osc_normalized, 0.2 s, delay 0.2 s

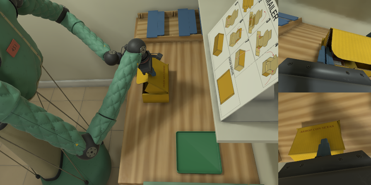R 681 66 166, 30 3 -95, -10 -99 -7, 0. L 662 208 102, 96 -14 -25, -15 -99 0, 2. Base. Camera 649 -811 1161, -4 61 -79, 99 -8 -12

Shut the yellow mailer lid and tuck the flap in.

[0.000, 0.000, 0.000, 0.000, 0.000, 0.000, 1.00, -0.016, 0.002, 0.004, 0.000, 0.000, 0.000, 0.71, 0.000, 0.000, 0.000]
